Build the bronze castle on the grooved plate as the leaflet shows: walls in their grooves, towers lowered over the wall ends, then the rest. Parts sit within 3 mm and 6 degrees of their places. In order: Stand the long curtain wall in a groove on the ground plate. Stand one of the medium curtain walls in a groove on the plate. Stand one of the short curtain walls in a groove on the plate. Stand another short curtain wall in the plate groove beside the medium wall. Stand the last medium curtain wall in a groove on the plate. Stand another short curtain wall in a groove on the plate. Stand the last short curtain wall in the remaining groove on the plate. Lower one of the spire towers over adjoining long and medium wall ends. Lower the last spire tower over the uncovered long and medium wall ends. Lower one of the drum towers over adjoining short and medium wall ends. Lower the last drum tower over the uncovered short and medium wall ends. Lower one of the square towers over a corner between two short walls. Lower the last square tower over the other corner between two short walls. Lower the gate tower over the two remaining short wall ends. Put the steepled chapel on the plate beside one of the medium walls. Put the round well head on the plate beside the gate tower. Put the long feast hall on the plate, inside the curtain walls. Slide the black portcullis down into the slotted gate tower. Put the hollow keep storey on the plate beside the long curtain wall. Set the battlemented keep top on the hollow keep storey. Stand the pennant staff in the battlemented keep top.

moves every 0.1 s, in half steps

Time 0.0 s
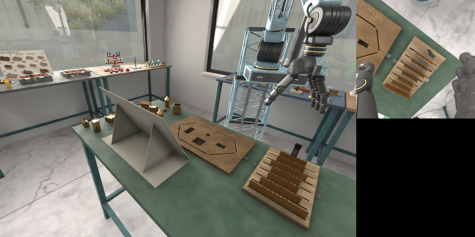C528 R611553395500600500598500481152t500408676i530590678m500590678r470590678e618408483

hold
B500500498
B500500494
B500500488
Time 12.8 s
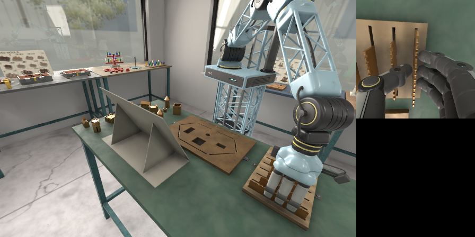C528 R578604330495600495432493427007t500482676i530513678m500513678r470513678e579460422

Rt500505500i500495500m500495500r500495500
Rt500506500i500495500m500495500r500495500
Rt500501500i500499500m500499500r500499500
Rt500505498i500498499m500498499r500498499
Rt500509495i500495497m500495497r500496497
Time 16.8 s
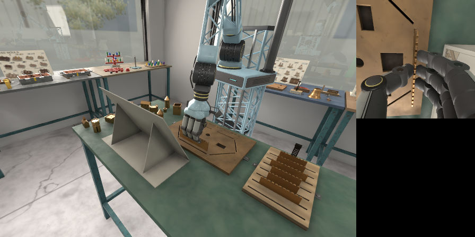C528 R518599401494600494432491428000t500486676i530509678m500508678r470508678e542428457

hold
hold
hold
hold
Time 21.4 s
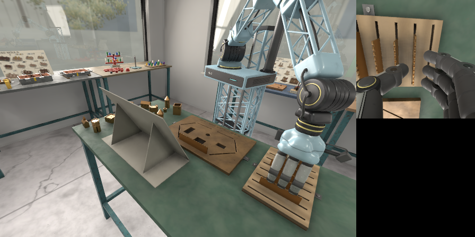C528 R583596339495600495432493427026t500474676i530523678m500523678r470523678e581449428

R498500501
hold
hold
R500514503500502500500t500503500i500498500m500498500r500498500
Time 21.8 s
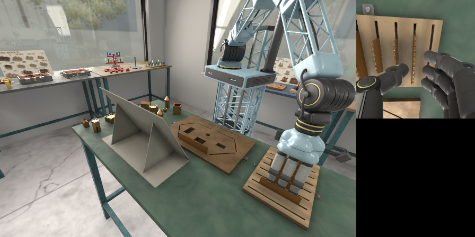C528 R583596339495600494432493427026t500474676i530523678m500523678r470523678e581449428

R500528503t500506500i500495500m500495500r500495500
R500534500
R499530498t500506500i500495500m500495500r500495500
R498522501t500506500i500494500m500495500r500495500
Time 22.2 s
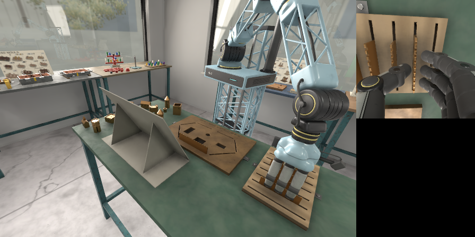C528 R583602339495600495431493428016t500480676i530518678m500519678r470518678e582453426

R500514500t500506500m500495500r500495500
R501506502t500506500i500494500m500495500r500495500
Rt500506500i500494500m500495500r500495500
Rt500506500i500494500m500495500r500495500
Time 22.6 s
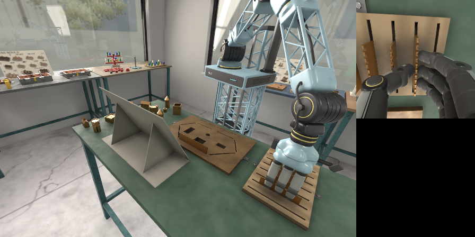C528 R583604339495600495431493428003t500487676i530512679m500513678r470512678e582454425

Rt500505500i500494500m500494500r500495500
R500500500t500502499i500498499m500499500r500499500
Rt500507497i500496498m500498499r500497499
Rt500512494i500495497m500496497r500495497
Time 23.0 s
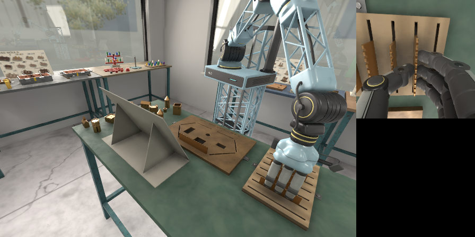C528 R583604339495600495431493428000t500487677i530510679m500511679r470511679e582454425

Rt500514493i500493497m500494497r500493497
Rr500494497
Rt500514494i500492497m500493498r500493498
Rr500493497
hold
R500496500
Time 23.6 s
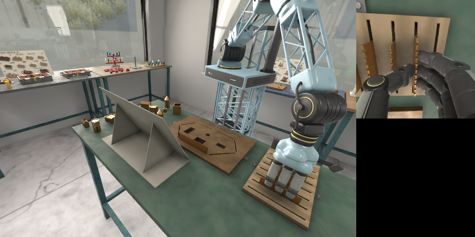C528 R583604339495600495431493428000t500488676i530510678m500510678r470511678e582454425

R500480500
R498458501
R494432511500494500500
R484420524500488500500
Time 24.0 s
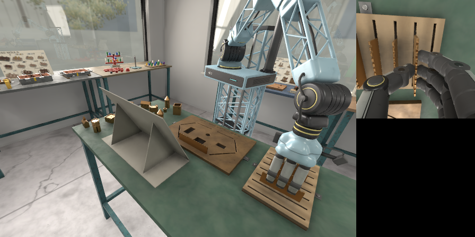C528 R582596340495600494433493426000t500488676i530510678m500510678r470511678e581448429

R467436547500478500500
R450466570500466500500
R443492581502460499500
R443504581502458499500
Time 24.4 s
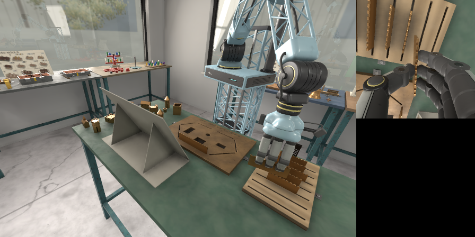C528 R573588353497600493451492413000t500488676i530510678m500510678r470511678e572436439

R446510581500458500500e432472538
R445512583500460500500
R442512582500460500500
R443512581500460500500
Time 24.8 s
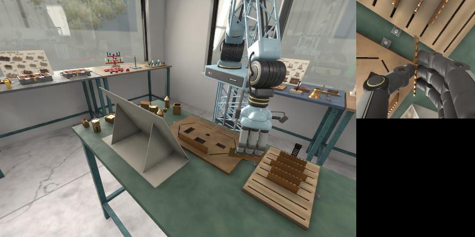C528 R561591371499600492480491402000t500488676i530510678m500510678r470511678e558430447

R445512580500460500500
R446512578500462500500
R456520562500470500500
R473530542500478500500
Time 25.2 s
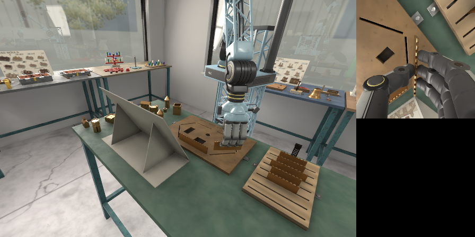C528 R550594387501600491508490401000t500488676i530510678m500510678r470511678e546427455

R487532519
R495524507
R498512501
R500504500
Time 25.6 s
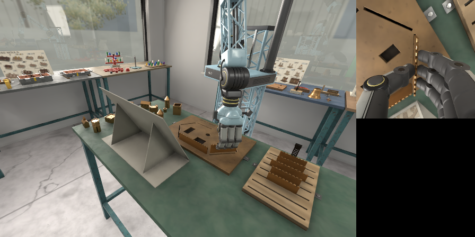C528 R548600390501600491513491401000t500488676i530510678m500510678r470511678e544430453

hold
hold
hold
R501502502
R501508502499500498500
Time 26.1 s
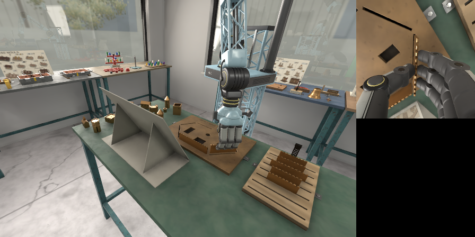C528 R548600389501600491512491401000t500488676i530510678m500510678r470511678e544431453

R500510500
R498508501
R500508500
R501508502
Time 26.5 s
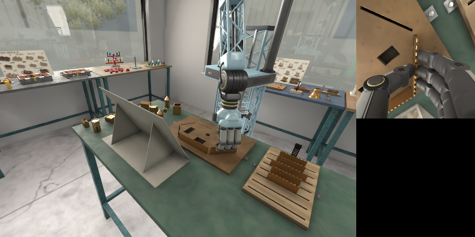C528 R548602390502600490512490401000t500488676i530510678m500510678r470511678e543432451

R500508500
R498508501
hold
R500500500498500501500
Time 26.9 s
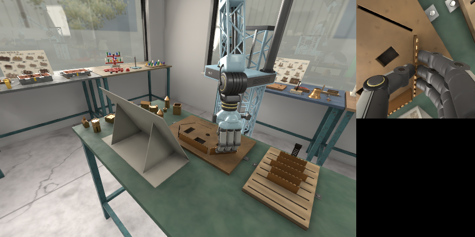C528 R548604389502600490512490401000t500488676i530510678m500510678r470511678e543433450

hold
hold
Rt500510496i500494498m500495498r500495498
Rt500503498i500498499m500498499r500498499
R498498501t500499500i500501500m500501500r500501500
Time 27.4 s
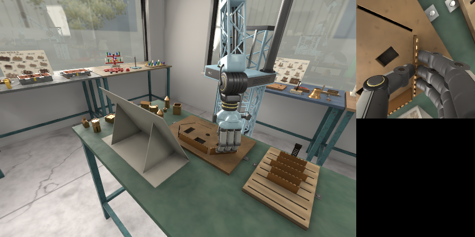C528 R548604389501599490512490401000t500488676i530510679m500511678r470511678e544433450

R498492501
R500478500i500501500m500501500r500501500
R503462497500502500500t500499500i500501500m500501500r500501500
R518452484502510499500t500497500i500503500m500503500r500503500
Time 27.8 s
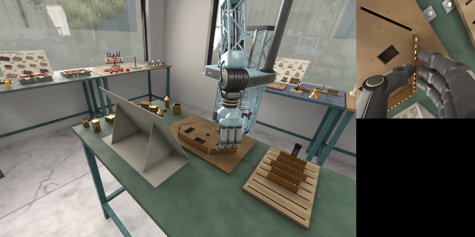C528 R548600389501599490512490401002t500486676i530512679m500512678r470512678e544430453

R536452466502520499500t500493500i500506500m500506500r500506500
R552468447503530500500t500491500i500509500m500509500r500509500
R561484439503536500500t500490500i500510500m500509500r500510500
R564494434503538500500r500506500
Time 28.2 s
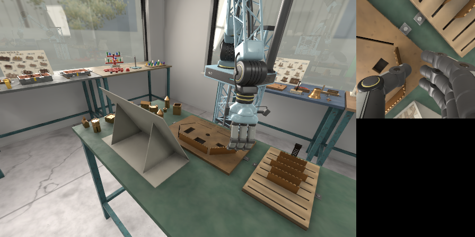C528 R557593381500600491495491401015t500480677i530518679m500518678r470519678e555428451

R564494434502540499500
R564494436502540499500
R564496436500538500500
R564494434501538502500t500500499i500500499
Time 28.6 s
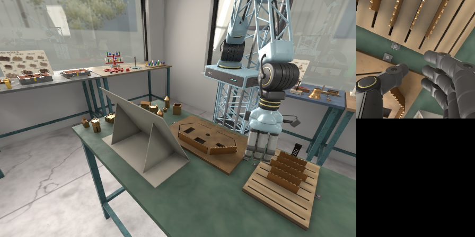C528 R572591365498600493462493408025t500474677i530524679m500523679r470523678e569432442

R564494434501538502500
R564494436498538501500
R559498440498534501500
R546510455498526501500
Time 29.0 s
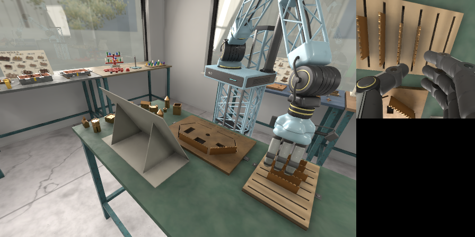C528 R586590351496600495438493422025t500475676i530523678m500523679r470523678e583439436

R528524471500518500500
R512526487
R503522497
R498512501
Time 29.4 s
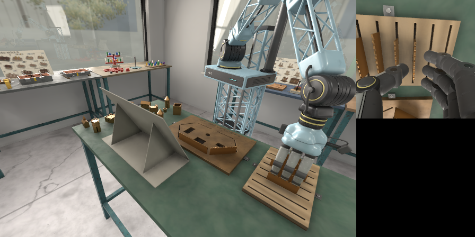C528 R590595347495600495432494427025t500475676i530523678m500523679r470523678e587444431

R498504501
hold
hold
R500514500t500501500i500499500m500497499r500498499
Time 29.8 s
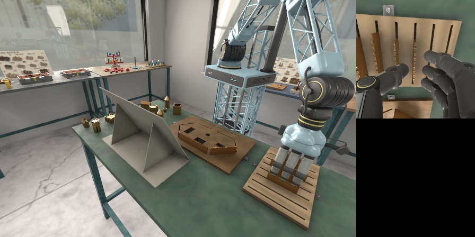C528 R590596347495600495432493427025t500475676i530523678m500523679r470523678e587444431

R500526500t500504500i500496500m500494499r500495499
R500532500500502500500m500494500r500495500
R500528500t500504500i500496500m500495500e497518487
R498522501t500504500i500496500m500496500r500496500e495514491
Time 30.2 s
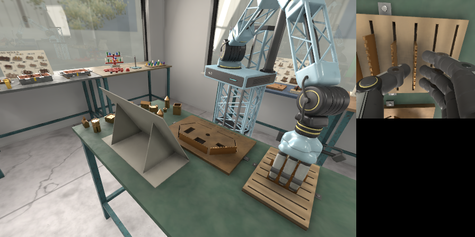C528 R590603347495600495431493428015t500478676i530520678m500517678r470518678e587448429

R498516501t500504500i500496500m500495500r500495500e498510494
Rt500504500i500496500m500495500r500495500
R500500500t500504500i500496500m500495500r500496500
Rt500504500i500496500m500495500r500495500
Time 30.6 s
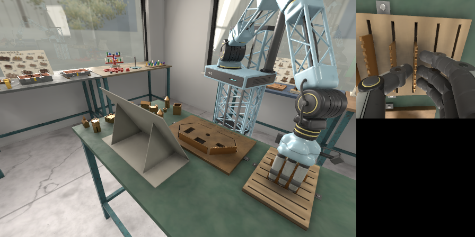C528 R590604347495600495431493428005t500483676i530515678m500512678r470513678e586449428

Rt500504500i500496500m500495500r500495500
Rt500504500i500495500m500496500r500495500
Rt500499500m500499500r500496500
Rt500499500i500495500r500499500
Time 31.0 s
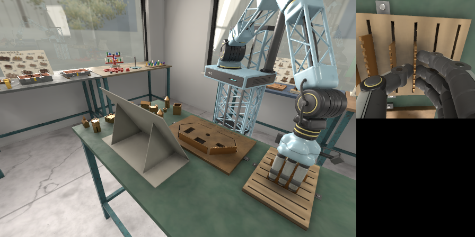C528 R590604347495600495431493428002t500484676i530510678m500509679r470509679e586449428

Rt500502499i500500499m500498499r500499499
Rt500508497i500498499m500496498r500497498
Rt500513495i500497498m500493497r500495498
Rt500513495i500495498m500492497r500494498
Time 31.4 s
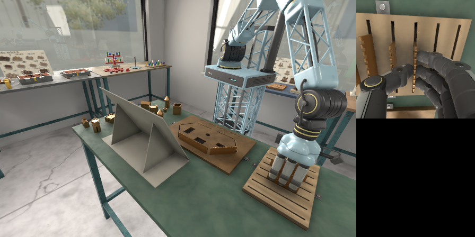C528 R590604347495600495431493428000t500486675i530509677m500509678r470509678e586450428

hold
R500496500r500493497
R500480500
R500458503
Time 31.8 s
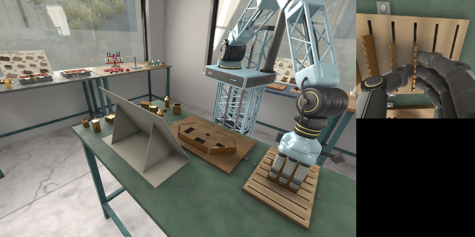C528 R590602347495600495431493428000t500486675i530509677m500508678r470508678e586449428

R496434511
R493422525
R482436553
R473462579
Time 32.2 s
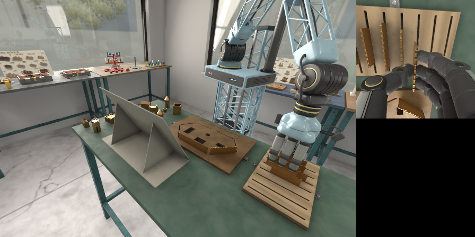C528 R587588355495600494431493428000t500486675i530509677m500508678r470508678e585437437

R466486595500500500500
R465502600
R465508600501500502500
R465510600
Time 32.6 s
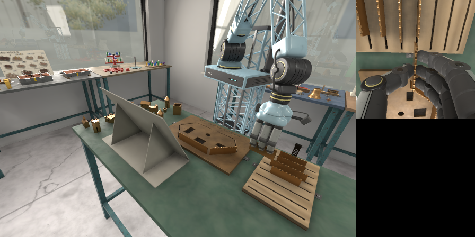C528 R580589376495600494431492428000t500486675i530509677m500508678r470508678e582427447

R466508601501500502500
R466508601
R465508600
R465510600500500500500i500495498r500495498
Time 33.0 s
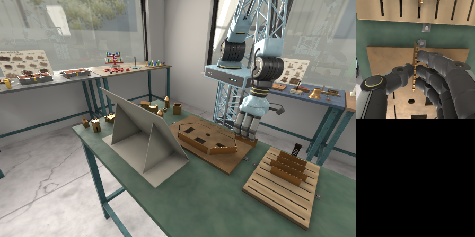C528 R572591398494600493432491428000t500486675i530509677m500508678r470508678e579420455

R465508600
R466508601501500502500
R468508597
R470512590
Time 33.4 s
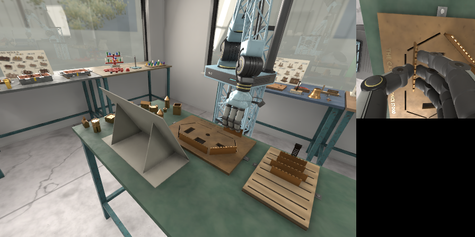C528 R565593419494600493432491428000t500486675i530509677m500508678r470508678e577415461

R475520569
R484530546
R493530522
R497522505
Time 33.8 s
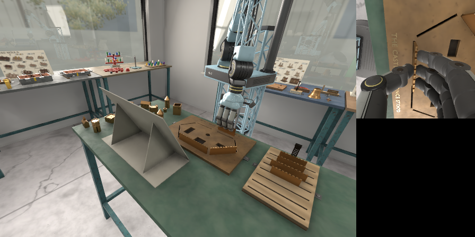C528 R562598428494600493432491428000t500486675i530509677m500508678r470508678e575417459

R500512500
hold
hold
hold
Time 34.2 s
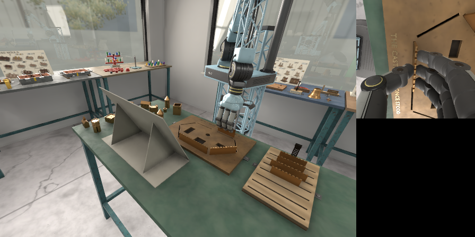C528 R562600428494600494432491428000t500486675i530509677m500508678r470508678e575419457

hold
R498502501500498500500
R497506500499496498500
R497508500
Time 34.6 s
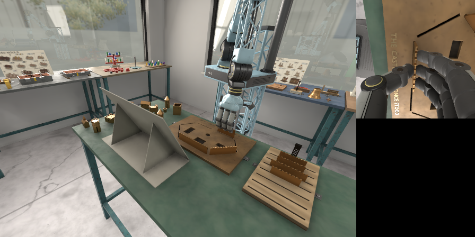C528 R561601427494600493433491426000t500486675i530509677m500508678r470508678e574419457

R498508501
R501510502
R500510500
R499508498
